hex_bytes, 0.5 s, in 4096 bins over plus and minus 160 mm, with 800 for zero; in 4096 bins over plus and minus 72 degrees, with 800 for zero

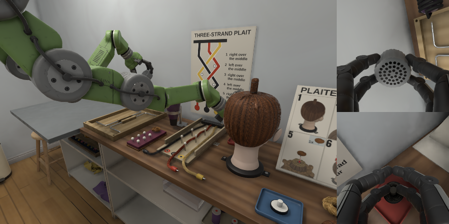R 314 337 717, 76 64 12, 16 0 -99, 0, tips 18 -7 146, 18 6 146, -18 12 146, -18 -11 147. L -131 162 1043, 48 74 47, -67 65 -35, 38, tips 19 27 146, 18 -28 146, -18 -27 146, -18 27 146. Base. Camera 419, -1 35 94, 100 4 0

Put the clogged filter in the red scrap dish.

7F082284C7F07F8812FFF8008008008008008008008008008008008008037FE802800800800D1080080080080080080C80080080C800800800800800800
